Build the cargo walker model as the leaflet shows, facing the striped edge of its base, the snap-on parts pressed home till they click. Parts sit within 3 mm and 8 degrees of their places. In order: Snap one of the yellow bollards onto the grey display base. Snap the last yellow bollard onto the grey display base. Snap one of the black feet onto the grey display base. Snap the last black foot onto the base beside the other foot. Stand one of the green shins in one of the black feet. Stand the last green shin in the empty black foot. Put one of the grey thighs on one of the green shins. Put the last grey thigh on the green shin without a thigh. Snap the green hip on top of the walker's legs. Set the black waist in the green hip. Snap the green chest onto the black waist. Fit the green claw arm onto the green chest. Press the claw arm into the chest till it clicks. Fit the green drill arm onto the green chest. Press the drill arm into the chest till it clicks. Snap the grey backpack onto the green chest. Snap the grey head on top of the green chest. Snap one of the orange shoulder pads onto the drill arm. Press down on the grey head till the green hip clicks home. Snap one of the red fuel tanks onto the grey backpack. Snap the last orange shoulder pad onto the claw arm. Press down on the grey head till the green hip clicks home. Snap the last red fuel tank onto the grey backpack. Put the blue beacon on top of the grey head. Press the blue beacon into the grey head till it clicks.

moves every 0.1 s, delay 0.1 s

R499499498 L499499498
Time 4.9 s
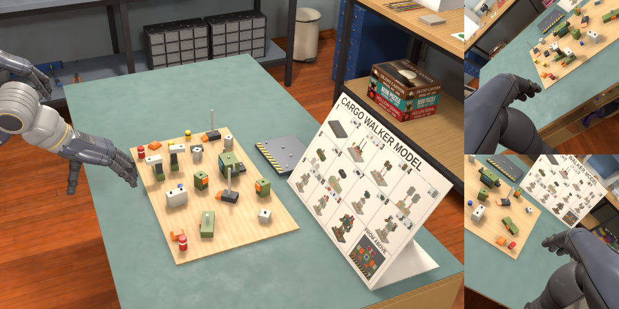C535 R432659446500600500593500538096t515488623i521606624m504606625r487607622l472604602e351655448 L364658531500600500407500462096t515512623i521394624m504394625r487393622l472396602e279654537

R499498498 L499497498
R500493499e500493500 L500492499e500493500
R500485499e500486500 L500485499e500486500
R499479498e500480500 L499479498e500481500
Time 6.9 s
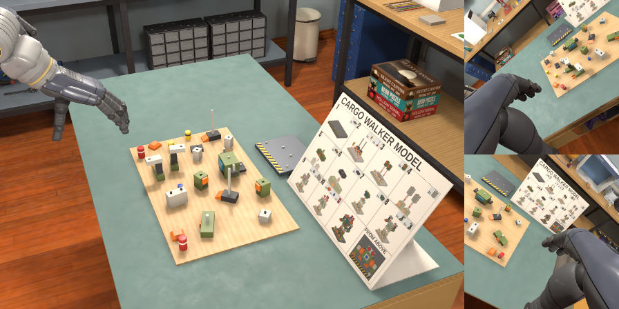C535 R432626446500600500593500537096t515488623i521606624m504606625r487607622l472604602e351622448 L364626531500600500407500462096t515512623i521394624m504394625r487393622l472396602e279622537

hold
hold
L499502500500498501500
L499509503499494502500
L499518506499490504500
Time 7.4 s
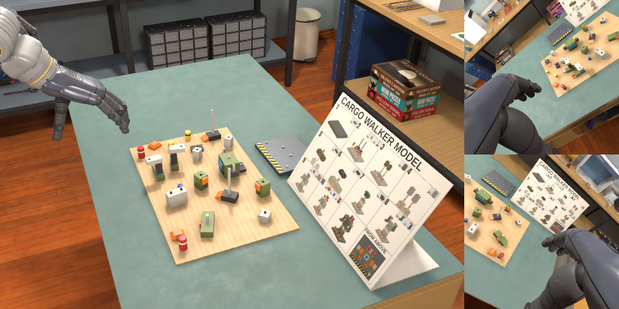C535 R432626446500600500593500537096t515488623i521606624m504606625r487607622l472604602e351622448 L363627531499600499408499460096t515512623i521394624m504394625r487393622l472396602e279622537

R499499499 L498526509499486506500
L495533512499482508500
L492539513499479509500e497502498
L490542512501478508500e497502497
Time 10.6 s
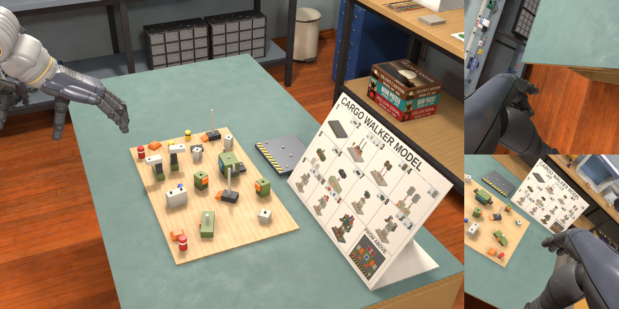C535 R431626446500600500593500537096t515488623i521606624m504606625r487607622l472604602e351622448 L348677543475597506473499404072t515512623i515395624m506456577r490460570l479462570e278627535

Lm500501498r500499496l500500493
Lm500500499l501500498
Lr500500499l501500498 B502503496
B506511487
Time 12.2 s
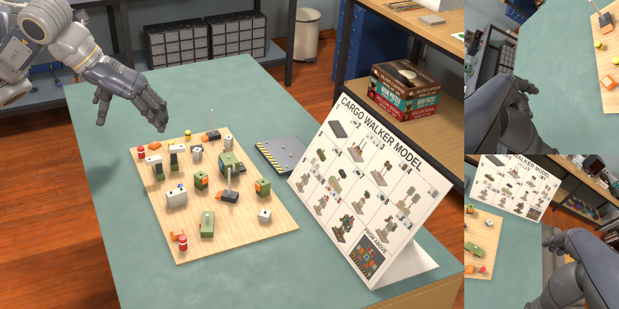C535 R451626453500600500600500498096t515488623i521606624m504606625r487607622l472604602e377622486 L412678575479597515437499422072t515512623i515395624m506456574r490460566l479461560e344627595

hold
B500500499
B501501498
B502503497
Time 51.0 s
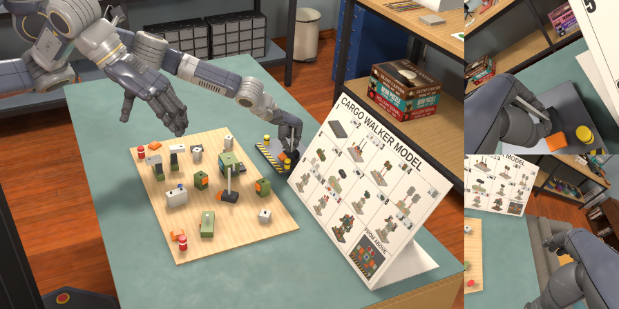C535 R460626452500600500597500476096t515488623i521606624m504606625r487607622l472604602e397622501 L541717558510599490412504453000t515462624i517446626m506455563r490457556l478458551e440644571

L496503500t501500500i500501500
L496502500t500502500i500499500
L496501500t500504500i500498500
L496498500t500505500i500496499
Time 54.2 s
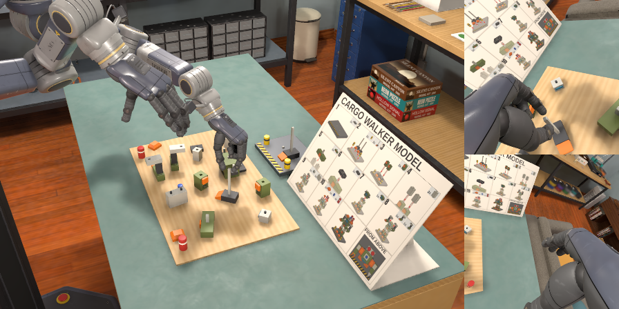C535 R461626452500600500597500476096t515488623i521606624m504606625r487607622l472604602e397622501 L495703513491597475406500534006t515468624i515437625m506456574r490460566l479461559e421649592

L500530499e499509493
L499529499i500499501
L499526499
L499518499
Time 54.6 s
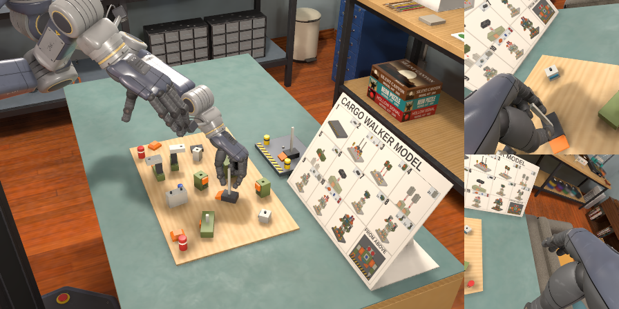C535 R461626452500600500597500476096t515488623i521606624m504606625r487607622l472604602e397622501 L495716512491597475406500534008t515470624i515436625m507456574r490460566l479461559e420653588

L498510500
hold
L499500500
hold
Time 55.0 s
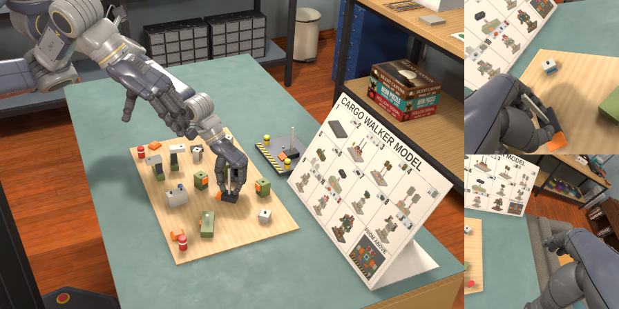C535 R461626452500600500597500476096t515488623i521606624m504606625r487607622l472604602e397622501 L495719513491597475406500534008t515470624i515437626m507456574r490460566l479461559e419654588

hold
Lt500496500i500504500
Li500505500
Lt500496500i500506500
Lt500496500i501506500
Li501506500
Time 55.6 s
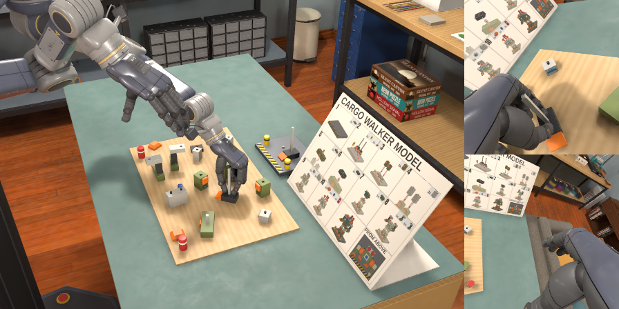C535 R461626452500600500597500476096t515488623i521606624m504606625r487607622l472604602e397622501 L495719513491597475406500534001t515466624i516443626m507456574r490460566l479461559e419654588

Lt500496500i501506500
Lt500496500i501505499
Lt500498499
Lt501493498i501508497m500500498r500500498l500500499
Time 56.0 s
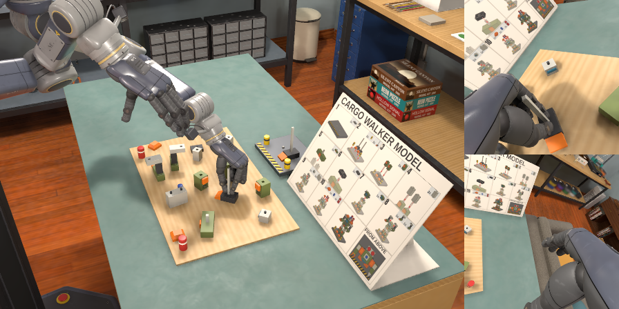C535 R461626452500600500597500476096t515488623i521606624m504606625r487607622l472604602e397622501 L495719513492597475406500534000t515464625i517446626m506456574r490460566l479461559e419654588

Lt501489496i502511496m500500497r500500497l500500497
L499498499m500500497l501500497
L499494499t501489496i501511496m500500497r500500497
L499488499i501511496m500500497r500500497l501499498
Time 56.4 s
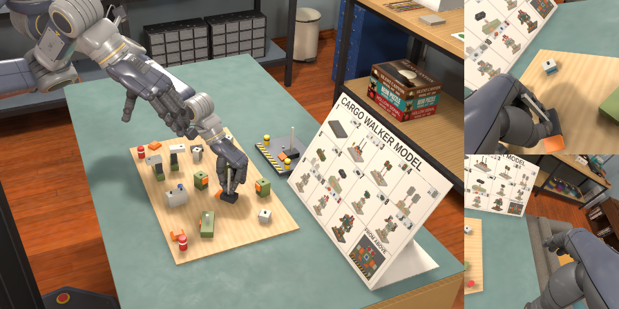C535 R461626452500600500597500476096t515488623i521606624m504606625r487607622l472604602e397622501 L495718512491597475406500534000t515463624i517447626m507456571r490460563l479461557e419654588

L499476500t502490497m500500497l500500498
L501463503500499500500m500500497r500500497l500500498e506484510
L507455512500495500500m500500497l500500498e507479512
L514455521500492500500m500500497r500499497l500499498e505479512
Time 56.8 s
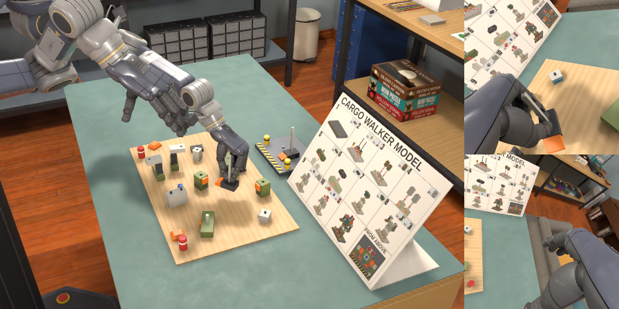C535 R461626452500600500597500476096t515488623i521606624m504606625r487607622l472604602e397622501 L497703515493597475405500530000t515463624i517447626m507456567r491460559l479461554e421648592

L522463532500488500500e503483510
L528473541500484501500m500500497r499499498l500499498e503486507
L531481545500483500500e503488505
L532487546500482500500e504490503
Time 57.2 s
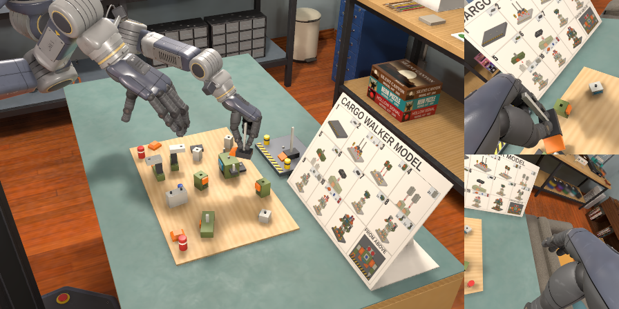C535 R461626452500600500597500476096t515488623i521606624m504606625r487607622l472604602e397622501 L510690532498597474400500509000t515463624i517447626m507456564r490459557l479459552e421641596

L532489547500482500500m500499499r500499499l500499499e506491500
L532490546501482499500e508491498
L532496546501482499500e511493495
L531505545500482500500e513496492
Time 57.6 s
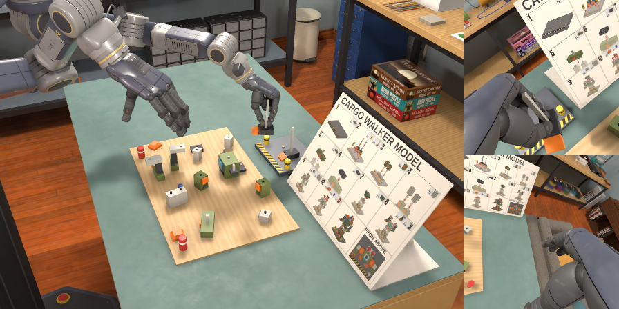C535 R461626452500600500597500476096t515488623i521606624m504606625r487607622l472604602e397622501 L525687554505597474402500480000t515463624i517447626m507455563r490458556l478458551e424638596

L528517540500484500500e513501488
L523527533501487499500e512506485
L514533521501491499500e509510484
L505537510e506513485
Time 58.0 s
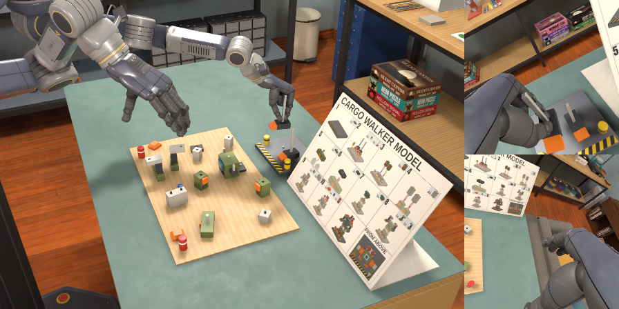C535 R461626452500600500597500476096t515488623i521606624m504606625r487607622l472604602e397622501 L536698569510596475408499461000t515463624i517447626m507455563r490458556l478458551e429639590

L501536502501499499500
L499531499
L498520499
L498510499
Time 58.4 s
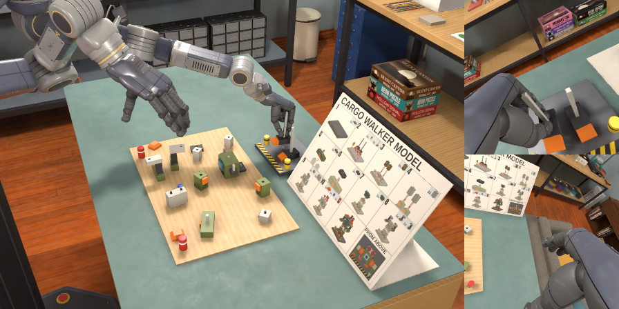C535 R461626452500600500597500476096t515488623i521606624m504606625r487607622l472604602e397622501 L536712570510597476408500461000t515463624i517447626m507455563r490458556l478458551e431645585

L498503499
hold
hold
L498499499500498499500
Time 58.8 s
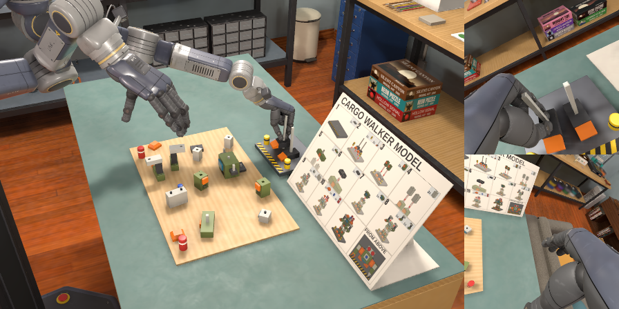C535 R461626452500600500597500476096t515488623i521606624m504606625r487607622l472604602e397622501 L536713570510597476408500461000t515463624i517447626m507455563r490458556l478458551e430645585

L498499499500496499500
L498499499501492498500
L498499499502489496500
L498500499501492497500
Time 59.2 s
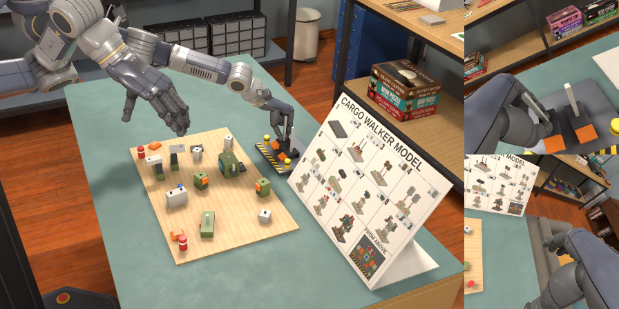C535 R461626452500600500597500476096t515488623i521606624m504606625r487607622l472604602e397622501 L536713570517596479413504450000t515463624i517447626m507455563r490458556l478458551e429646585

Lt503489497r500499500
hold
hold
hold
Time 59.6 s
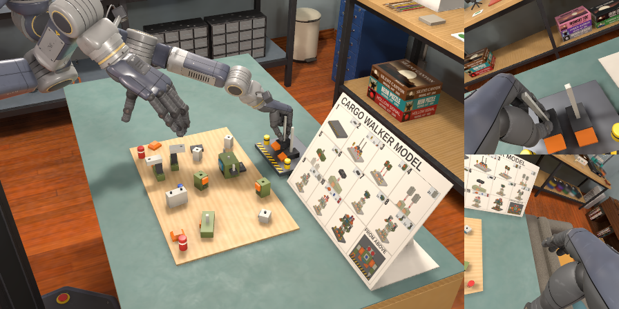C535 R461626452500600500597500476096t515488623i521606624m504606625r487607622l472604602e397622501 L536713570518596479415505448000t516463624i517447626m507455563r490457556l478458551e429647585

L498499499501502500500
L498500499501503499500
L499501499500502499500
L498502499500501500500
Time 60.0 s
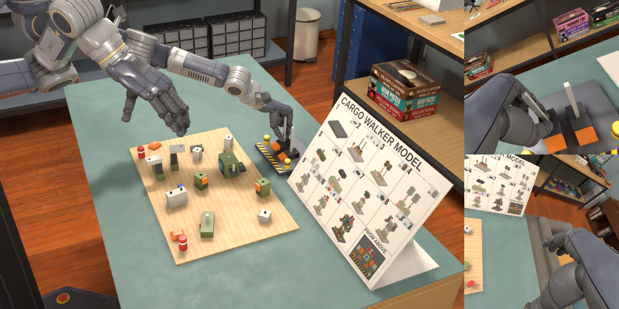C535 R461626452500600500597500476096t515488623i521606624m504606625r487607622l472604602e397622501 L536714570518596480413506451000t516463624i517447626m507455563r490457556l478458551e429647585

L498502499
L499502500
L499501499
L498501499
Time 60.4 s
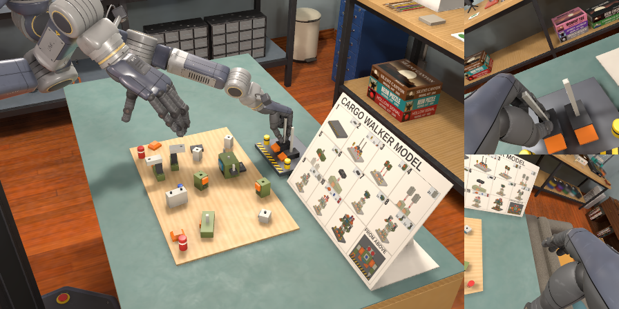C535 R461626452500600500597500476096t515488623i521606624m504606625r487607622l472604602e397622501 L536715570517596480413505451000t516463624i517447626m507455563r490457556l478458551e429647584

hold
hold
hold
L499500499500501500500
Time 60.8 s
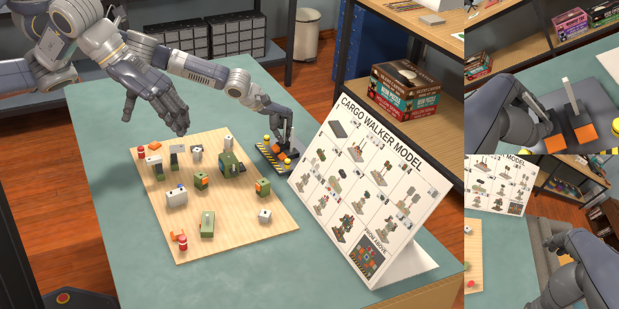C535 R461626452500600500597500476096t515488623i521606624m504606625r487607622l472604602e397622501 L536716570517596480413505451000t516463624i517447626m507455563r490457556l478458551e429648584

L499504499500502500500
L498506499500502500500
L498509499
L499511499
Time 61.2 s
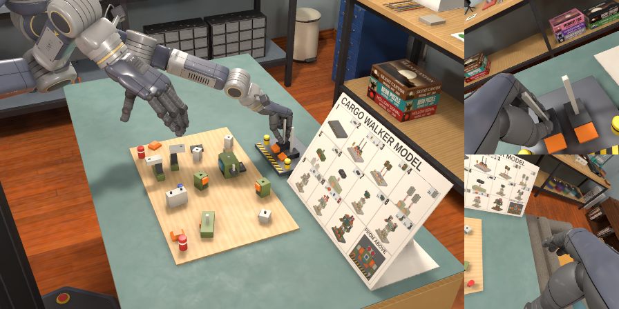C535 R460626452500600500597500476096t515488623i521606624m504606625r487607622l472604602e397622501 L536716570518596479412506453000t516463624i517447626m507455563r490457556l478458551e429648583

L499512499
L499513499
Lt500490497i502512496
hold
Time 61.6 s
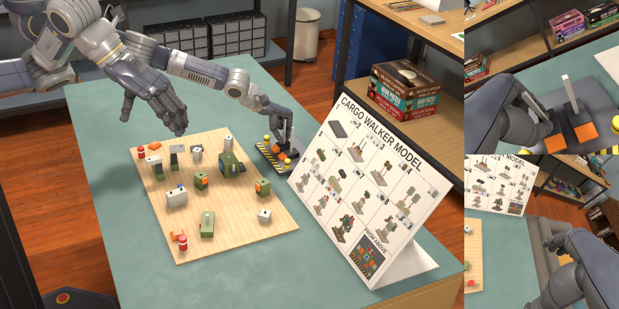C535 R460626452500600500597500476096t515488623i521606624m504606625r487607622l472604602e397622501 L536716570518596479412506453000t516463624i517447626m507455563r490457556l478458551e430648583

hold
L497508499t500495499i501506498
L495504499500500500500t501500500i500499500
L495503499t500502500i500499500
L496502499t500504500i500498499
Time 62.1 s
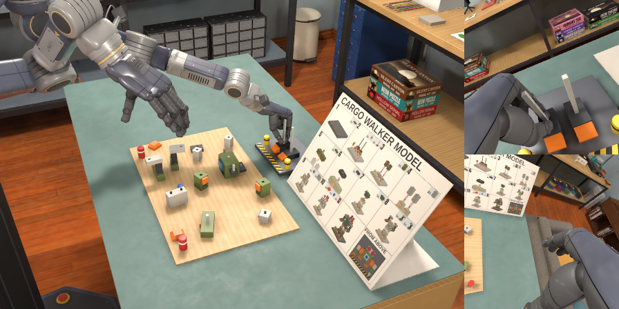C535 R461626452500600500597500476096t515488623i521606624m504606625r487607622l472604602e397622501 L536716570518596479412506453000t516462624i517445626m507455563r490457556l478458551e428648584

L496498499t500506500i500497499
L497491498t499511501i498491499m500500502r500501502l500501501
L498476499t499519500i498482498m500503504r500502504l501503503
L498463500t499516500i498481499m500500505r500501503l501502505
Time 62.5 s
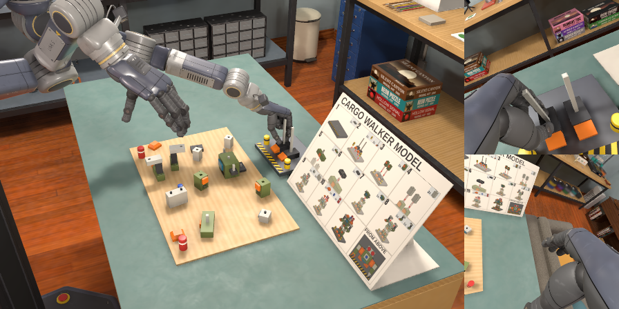C535 R461626452500600500597500476096t515488623i521606624m504606625r487607622l472604602e397622501 L535714569517596479412505453008t516470624i516439625m507455564r490458557l478459551e427648586

L498457499t500509500i500488500m500500504r500501506e500483513
L497456497501500500500t500503500i501497501m500500506l500500502e502481512
L491459493504499502500m500500506r500501505l500499503e502482510
L484466487507498505500i500501500r500500502
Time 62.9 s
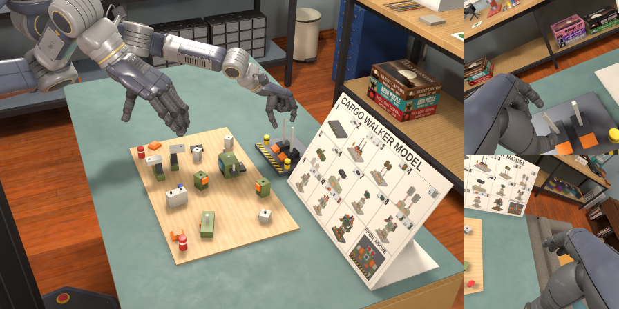C535 R461626452500600500597500476096t515488623i521606624m504606625r487607622l472604602e397622501 L534695569518596480412506453027t515482624i515424625m507457571r490459563l479461556e427640592

L474481476512497509500r500500502l500500503
L464497468517495511500
L459510464519494513500m500500501e519494483
L457518464520494514500e524497474
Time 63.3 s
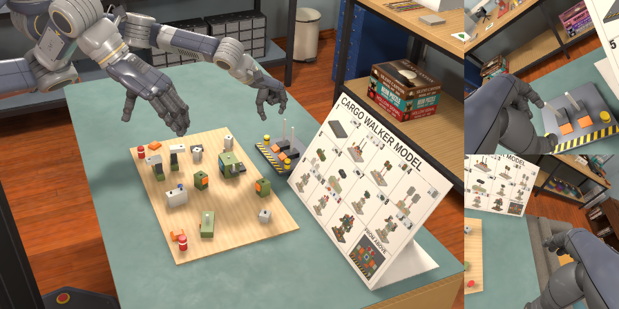C535 R461626452500600500597500476096t515488623i521606624m504606625r487607622l472604602e397622501 L521690559505600501414505448027t515483624i515424625m507456574r490460566l478461559e432636589

L457521464520494515500e526501466
L456522463520494515500e526505458
L456522463520494516500e524509451
L456522463519494517500e520512445
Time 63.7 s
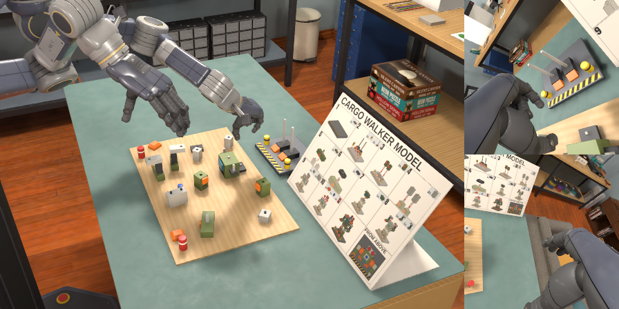C535 R461626452500600500597500476096t515488623i521606624m504606625r487607622l472604602e397622501 L502699545482594530419503442027t515483624i515424625m507456574r490459566l478461559e442638573

L456523463519494517500e514514441
L457522465518494516500e508515440
L462520469516494515500e502514444
L468516475513495513500e500508450
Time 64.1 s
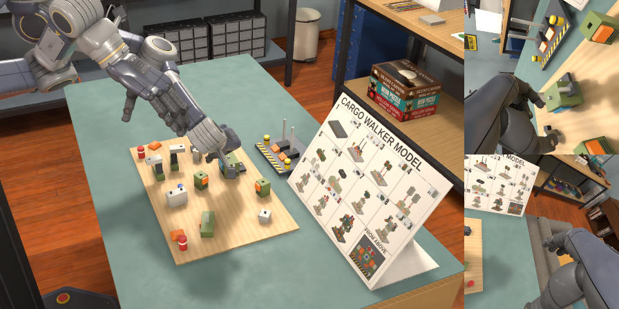C535 R461626452500600500597500476096t515488623i521606624m504606625r487607622l472604602e397622501 L482708530458575551424501435027t515483624i515424625m507456574r490459566l478461559e446645548

L479510484508497508500e500501467
L490504492503499503500e500498483
L496501497
L498500500500500501500
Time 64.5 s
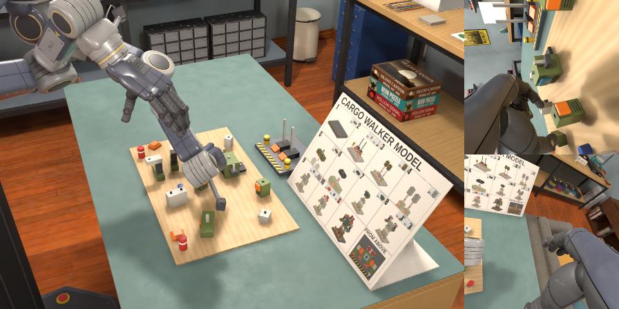C535 R461626452500600500597500476096t515488623i521606624m504606625r487607622l472604602e397622501 L475711524449565556427501432027t515483624i515424625m507456574r490459566l478461559e446645539

L499500500
hold
L499500499t500499500
L500504500t500495500i500505500m500500499r500500499
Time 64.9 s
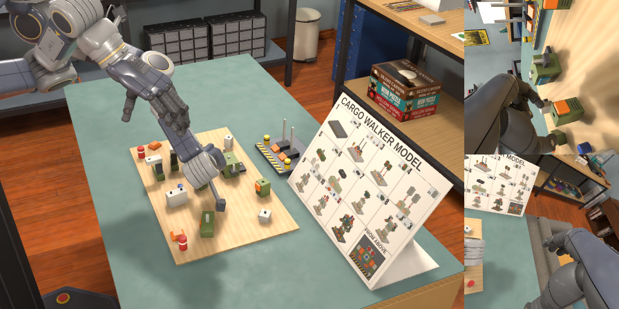C535 R461626452500600500597500476096t515488623i521606624m504606625r487607622l472604602e397622501 L475712524448564556427500432027t515482624i515424625m507456574r490459566l478461559e446645538

L502509500t499500500i500500501m499500500r499500500
L501511500t500495500i500505500m500500499r500500499
L500511500t500501500i500499500m500500501r500500501
L499506500
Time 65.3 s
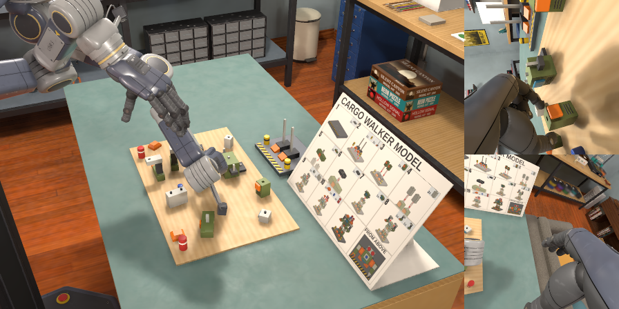C535 R461626452500600500597500476096t515488623i521606624m504606625r487607622l472604602e397622501 L476716524448564556427500432022t515479624i515427626m506456574r490460565l478461559e444647535

hold
hold
hold
Lt500495500i500505500
hold
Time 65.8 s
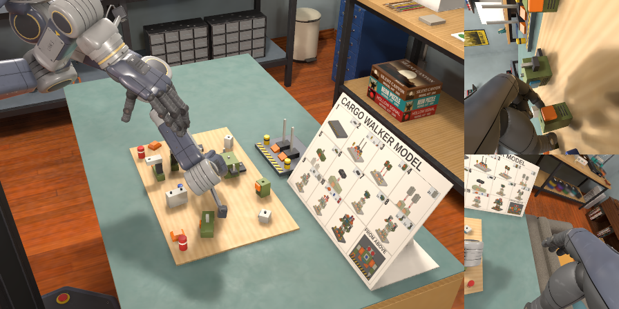C535 R461626452500600500597500476096t515488623i521606624m504606625r487607622l472604602e397622501 L476717524448564556427500432025t515481624i515426625m506456575r490460566l478461559e444647535

Li500505500
Lt500496500i500505500
Li500505500
Lt500497500i500505500
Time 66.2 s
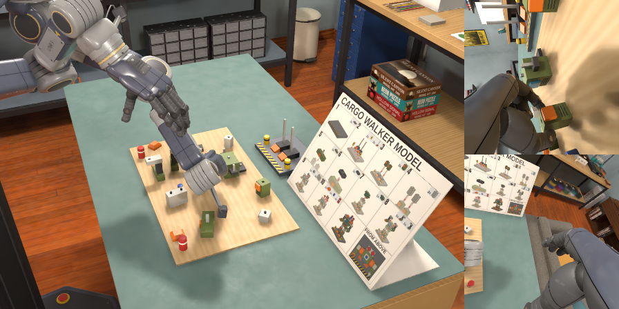C535 R461626452500600500597500476096t515488623i521606624m504606625r487607622l472604602e397622501 L476717524448564556427500432016t515475624i515432626m506456575r490460566l478461559e444647535

Lt500499500i500501500
Lt500495499i500506498m500500499r500500499
Lt500490498i501511497m500500497r500500497l501500498
Lt501486496i502514495
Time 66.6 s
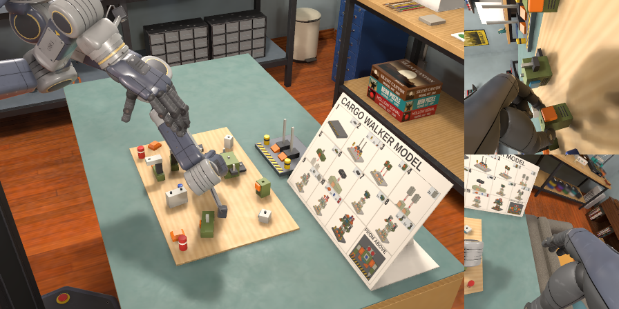C535 R461626452500600500597500476096t515488623i521606624m504606625r487607622l472604602e397622501 L476717524448564556427500432014t515474624i515435625m506456574r490460566l478461559e444647535

L499497499i502513496m500500497r500500497l501500497
L499492499t501485496i502513496m500500497r500500497
L502485501m500500497r500500497l501500498
L507480504m500500497r500500497l500500498
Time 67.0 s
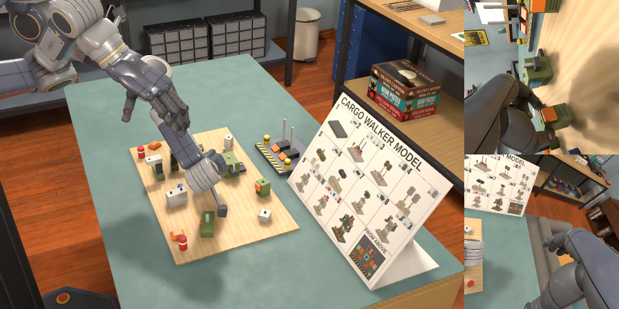C535 R461626452500600500597500476096t515488623i521606624m504606625r487607622l472604602e397622501 L476715524448564556426500432013t515473624i515436625m507456570r490460562l479461556e445646537

L515475509
L525469513m500500497r500500497l500500498
L532464516e511475505
L534462518m500500497r500499497l500499498e511473503
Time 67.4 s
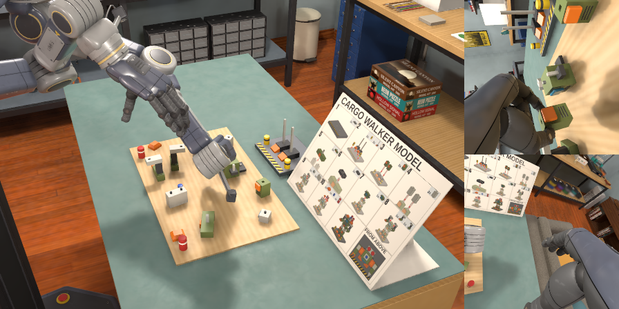C535 R461626452500600500597500476096t515488623i521606624m504606625r487607622l472604602e397622501 L485703529448564556427500432013t515473624i515436625m507456567r490460559l479460554e449638540

L535461519
L536461518500502500500m500500497l500499499
L535461518500507499500m500499498r499499499l500499499
L534461517500514499500
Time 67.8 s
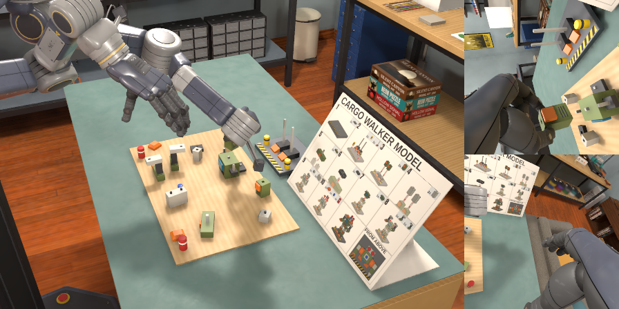C535 R461626452500600500597500476096t515488623i521606624m504606625r487607622l472604602e397622501 L502686537449564557425499434013t515473624i515436625m507456564r490459557l478459552e453627542

L534461517500521500500
L533461517501527500500r500498499e501472533
L532461518500530499500e498469540
L531461518500531499500
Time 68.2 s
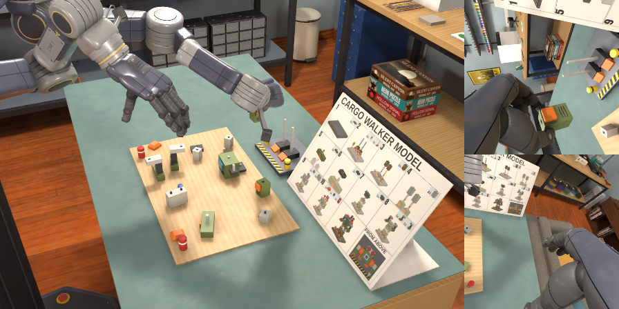C535 R461626452500600500597500476096t515488623i521606624m504606625r487607622l472604602e397622501 L519669546472564572407500464013t515473624i515436625m507455563r490457556l478459551e453614556

L531462517500531500500
L531463517500531500500
L527466516500531499500
L520473513499531499500e480484539
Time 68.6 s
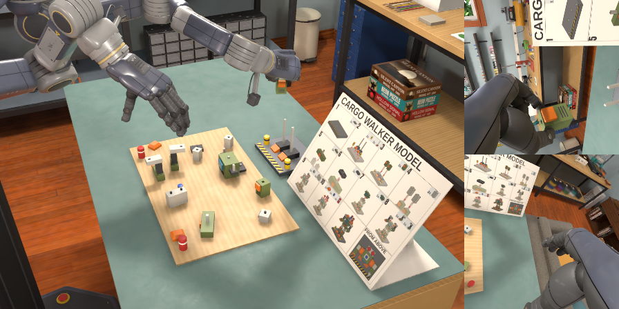C535 R461626452500600500597500476096t515488623i521606624m504606625r487607622l472604602e397622501 L534652554508563577401499511013t515473624i515436625m507455563r490457556l478459551e447605575

L511483508499531500500
L503493505499531500500
L498506502499531500500
L496519502499531500500e475509530
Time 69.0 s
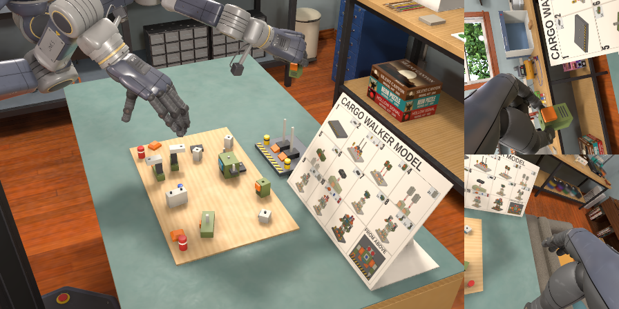C535 R461626452500600500597500476096t515488623i521606624m504606625r487607622l472604602e397622501 L540646558542564565417499555013t515473624i515436625m507455563r490457556l478459551e436603591

L496525501499528500500
L497525501499523500500
L497525500499519500500
L498527501499516500500
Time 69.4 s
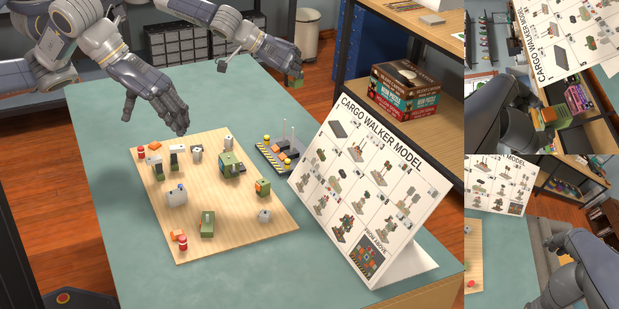C535 R461626452500600500597500476096t515488623i521606624m504606625r487607622l472604602e397622501 L540657558564564543445499583013t515473624i515436625m507455563r490457556l478459551e429605598

L498531501499513500500
L498534501500509499500
L498537499500505499500
L498536498500502500500
